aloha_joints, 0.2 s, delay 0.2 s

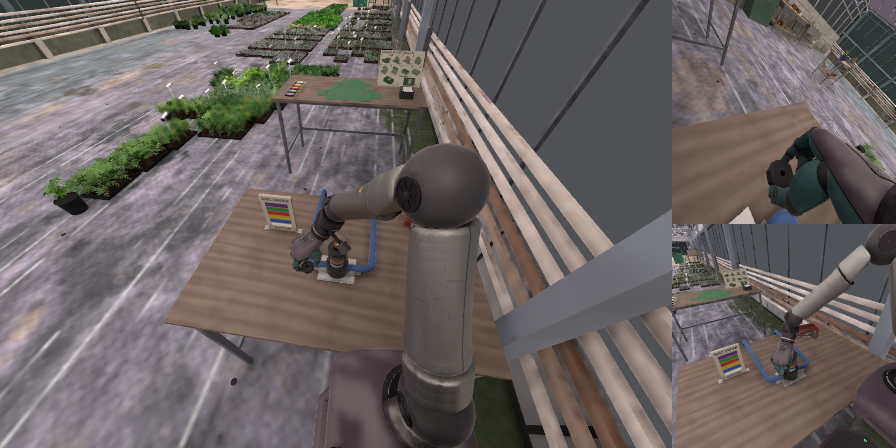R joints -17 31 11 104 -139 -53 62, 382 282 153, 0 0 -100, -46 89 0, 20, tips 15 22 124, 14 70 125, 7 45 63, -10 43 56, -22 42 51. Torso joints 745. Base. Camera 20 161 778, 66 5 -75, 8 -100 0
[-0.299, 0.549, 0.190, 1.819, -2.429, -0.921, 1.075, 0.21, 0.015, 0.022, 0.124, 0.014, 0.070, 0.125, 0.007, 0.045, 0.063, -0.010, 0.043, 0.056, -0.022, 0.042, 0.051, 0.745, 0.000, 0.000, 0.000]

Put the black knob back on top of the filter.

[-0.245, 0.551, 0.208, 1.582, -2.643, -1.326, 0.967, 0.05, 0.017, 0.046, 0.118, 0.018, 0.048, 0.118, 0.007, 0.045, 0.063, -0.010, 0.044, 0.056, -0.021, 0.041, 0.051, 0.744, 0.000, 0.000, 0.000]
